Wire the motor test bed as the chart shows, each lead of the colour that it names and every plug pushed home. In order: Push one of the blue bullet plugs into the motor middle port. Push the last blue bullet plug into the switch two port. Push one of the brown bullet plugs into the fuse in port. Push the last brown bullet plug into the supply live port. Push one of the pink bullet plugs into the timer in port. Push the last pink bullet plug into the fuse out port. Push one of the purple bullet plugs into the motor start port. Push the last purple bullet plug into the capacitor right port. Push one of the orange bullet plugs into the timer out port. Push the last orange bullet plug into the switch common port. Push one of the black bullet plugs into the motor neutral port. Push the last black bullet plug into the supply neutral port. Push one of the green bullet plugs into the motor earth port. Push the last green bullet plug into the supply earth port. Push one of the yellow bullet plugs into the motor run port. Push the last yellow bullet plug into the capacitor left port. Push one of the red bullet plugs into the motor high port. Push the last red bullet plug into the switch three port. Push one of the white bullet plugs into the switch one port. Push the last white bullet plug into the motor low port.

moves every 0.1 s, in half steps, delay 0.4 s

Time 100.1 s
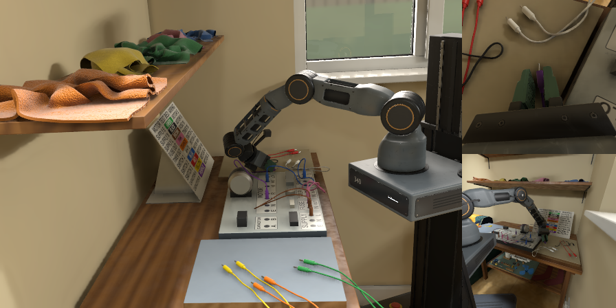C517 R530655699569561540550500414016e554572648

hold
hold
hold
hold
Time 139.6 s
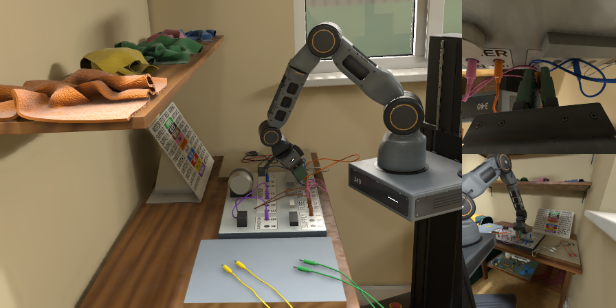C517 R552648650553584514473501596009e568534629

R500506500
R500510500
R500512500
R500508500
hold
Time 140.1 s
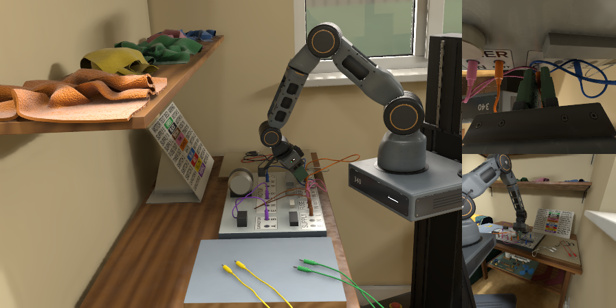C517 R552648649553584513473501596009e568534629

hold
R500510500
R500516500
R500520500
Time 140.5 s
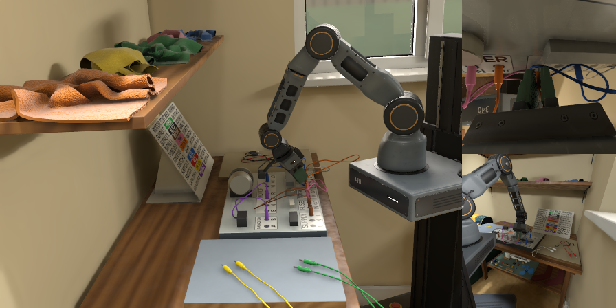C517 R552650649553584514474501596009e567536630

R500520500
R500518500
hold
R500510500
hold
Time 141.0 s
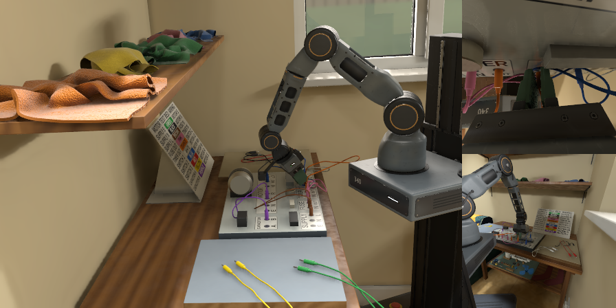C517 R552651649553583514474501596009e566537630

hold
hold
hold
R500504500
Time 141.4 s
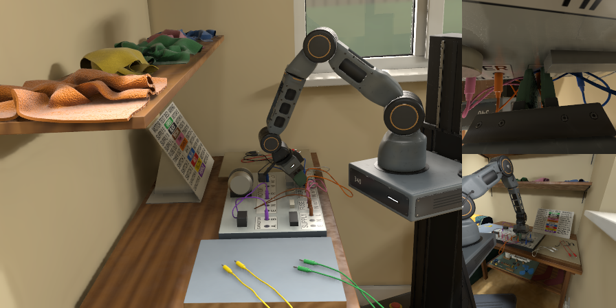C517 R552653649554583514474501596009e565538630

R500500500499500502510
R500500500499500502508
hold
hold
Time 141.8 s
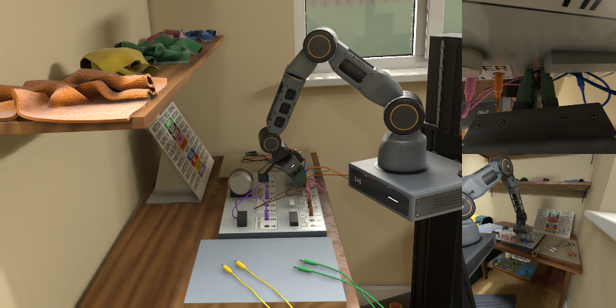C517 R552653649554583514474501596009e565538630

hold
hold
R500496500
R504480497
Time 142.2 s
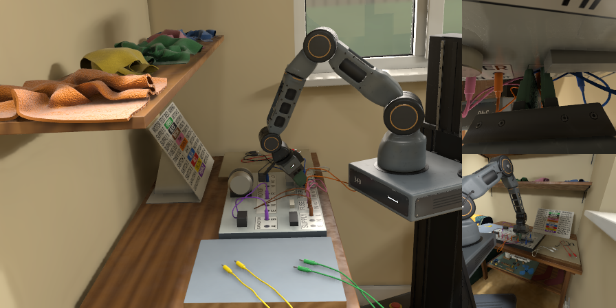C517 R552653649553584514474501596009e565538630

R505458498500498500500
R502436510496488503500
R497426525494478504500
R488436543490470506500
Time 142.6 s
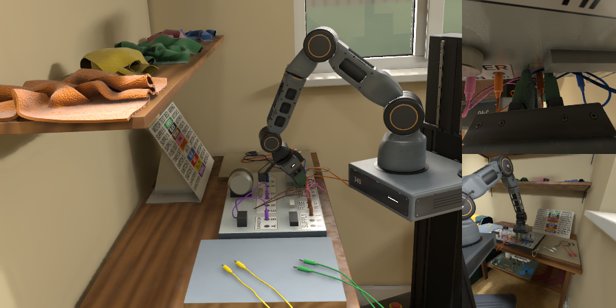C517 R552652649553584513474501596017e566537630

R483456552490466506500
R478470558490464506500
R477476560490462506500
R475480559490462506500
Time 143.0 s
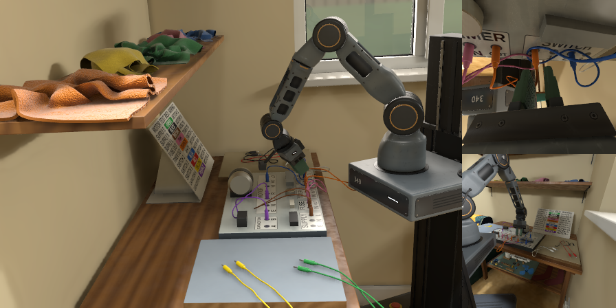C517 R552641651550585516466503594017e574529629

R475484559492462507516
R474484561492462507500
R475486559492462507500
R473488558493462505500
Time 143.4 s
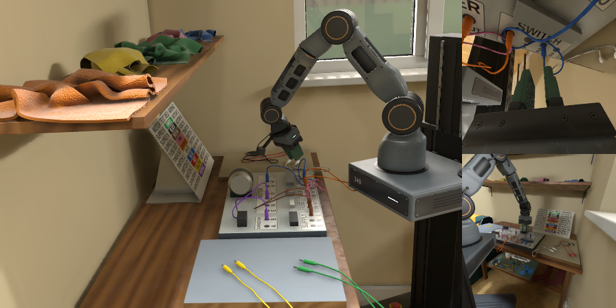C517 R549633663541589521443507582017e580525631

R473490558493462505500
R473492558495462506500
R475494559495462506500
R475496559495460506500
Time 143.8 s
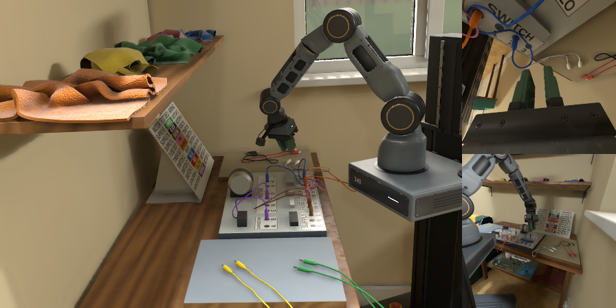C517 R544630676530592525422508562017e582525635

R474498556495462506500
R475500555495462506500
R475504555496460507500
R475506555497460505500
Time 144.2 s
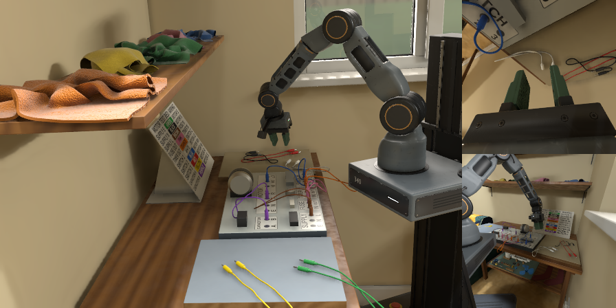C517 R538628688519594528408507538033e583526639

R475506555497462505500
R475506555499462506500
R477508551499460506500
R478510549500460504500
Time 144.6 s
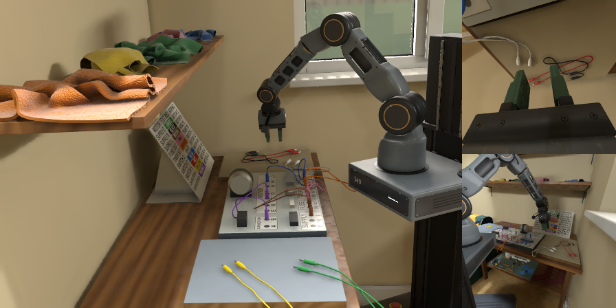C517 R533628700507596528401504511033e582529644

R478510549502462505500
R479510548502462505500
R481510548502460505500
R479512548504460506500
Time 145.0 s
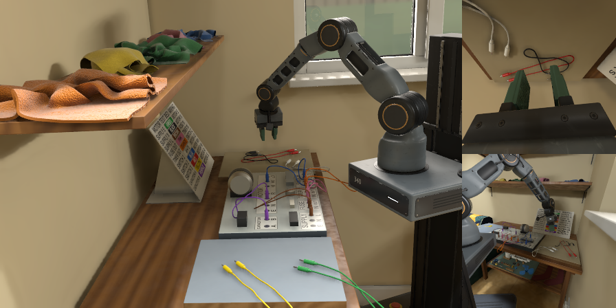C517 R528629711496596527402500483033e581533651

R480514546504462506500
R481514544504462506500
R483514543505460507500
R481514542505460507500
